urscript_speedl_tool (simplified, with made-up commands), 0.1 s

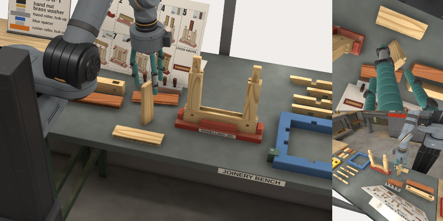R -23 963 1284, 7 100 -2, -67 3 -74, 72. Base. Camera 1914, 2 64 77, 100 -3 0

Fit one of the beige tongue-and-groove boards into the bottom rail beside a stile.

speedl(in_tool([0.004, -0.009, 0.005, -0.04, -0.18, -0.13]), a=5)
rq_move(191)
set_base([0.000, 0.000, 0.00])
